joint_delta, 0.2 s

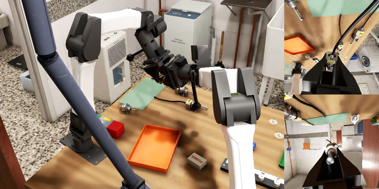R joints 46 33 85 -4 53 -23, 408 191 140, 7 94 -32, -99 3 -14, 31. L joints 3 10 90 71 60 -91, 410 236 137, 9 -51 -85, 99 -6 15, 31. Camera -392 -417 779, 60 56 -57, 66 -75 -5

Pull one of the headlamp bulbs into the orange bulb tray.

R501490521495525512490 L493488520475537544490
